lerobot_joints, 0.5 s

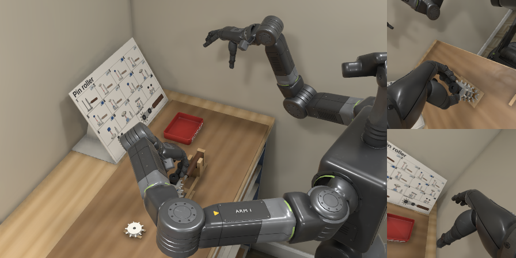R joints 67 13 -17 100 14 -102 18, 598 -182 331, 38 -1 -92, 92 0 38, 96, tips 15 -12 123, 21 106 124, 4 106 125, -13 107 122, -28 104 102. L joints 104 54 -102 88 132 -74 -71, 456 230 158, 0 0 -100, 15 99 0, 33, tips 14 -23 124, 24 -71 125, 7 -71 125, -10 -40 66, -21 -39 60. Torso joints 319. Base. Camera -148 914 1100, 47 -61 -64, -78 -62 1
{"right_j1.pos": 66.8, "right_j2.pos": 12.7, "right_j3.pos": -16.8, "right_j4.pos": 100.1, "right_j5.pos": 13.9, "right_j6.pos": -101.8, "right_j7.pos": 18.5, "right_grip.pos": 100, "right_thumb_x.pos": 15.0, "right_thumb_y.pos": -12.1, "right_thumb_z.pos": 123.1, "right_index_x.pos": 21.1, "right_index_y.pos": 105.7, "right_index_z.pos": 124.2, "right_middle_x.pos": 4.0, "right_middle_y.pos": 106.3, "right_middle_z.pos": 125.3, "right_ring_x.pos": -12.5, "right_ring_y.pos": 106.7, "right_ring_z.pos": 121.6, "right_little_x.pos": -28.1, "right_little_y.pos": 104.4, "right_little_z.pos": 102.2, "left_j1.pos": 103.7, "left_j2.pos": 54.4, "left_j3.pos": -101.8, "left_j4.pos": 88.4, "left_j5.pos": 131.7, "left_j6.pos": -74.2, "left_j7.pos": -71.1, "left_grip.pos": 34, "left_thumb_x.pos": 14.4, "left_thumb_y.pos": -23.1, "left_thumb_z.pos": 124.2, "left_index_x.pos": 24.1, "left_index_y.pos": -70.9, "left_index_z.pos": 125.1, "left_middle_x.pos": 6.6, "left_middle_y.pos": -70.6, "left_middle_z.pos": 125.3, "left_ring_x.pos": -9.7, "left_ring_y.pos": -40.3, "left_ring_z.pos": 66.1, "left_little_x.pos": -21.3, "left_little_y.pos": -38.8, "left_little_z.pos": 59.6, "t1.pos": 319.0, "forward.pos": 0.0, "left.pos": 0.0, "turn_left.pos": 0.0}

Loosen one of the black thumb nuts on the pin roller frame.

{"right_j1.pos": 66.9, "right_j2.pos": 12.7, "right_j3.pos": -16.7, "right_j4.pos": 100.3, "right_j5.pos": 13.9, "right_j6.pos": -102.0, "right_j7.pos": 18.5, "right_grip.pos": 100, "right_thumb_x.pos": 14.9, "right_thumb_y.pos": -12.0, "right_thumb_z.pos": 123.1, "right_index_x.pos": 21.1, "right_index_y.pos": 105.6, "right_index_z.pos": 124.2, "right_middle_x.pos": 3.9, "right_middle_y.pos": 106.3, "right_middle_z.pos": 125.3, "right_ring_x.pos": -12.6, "right_ring_y.pos": 106.7, "right_ring_z.pos": 121.6, "right_little_x.pos": -28.2, "right_little_y.pos": 104.3, "right_little_z.pos": 102.2, "left_j1.pos": 100.6, "left_j2.pos": 38.9, "left_j3.pos": -99.6, "left_j4.pos": 71.3, "left_j5.pos": 131.6, "left_j6.pos": -104.3, "left_j7.pos": -112.3, "left_grip.pos": 34, "left_thumb_x.pos": 14.7, "left_thumb_y.pos": -23.5, "left_thumb_z.pos": 124.2, "left_index_x.pos": 24.1, "left_index_y.pos": -70.3, "left_index_z.pos": 125.2, "left_middle_x.pos": 6.5, "left_middle_y.pos": -70.5, "left_middle_z.pos": 125.4, "left_ring_x.pos": -9.8, "left_ring_y.pos": -40.3, "left_ring_z.pos": 65.8, "left_little_x.pos": -20.6, "left_little_y.pos": -38.9, "left_little_z.pos": 59.6, "t1.pos": 318.7, "forward.pos": -0.1, "left.pos": 0.0, "turn_left.pos": 0.0}
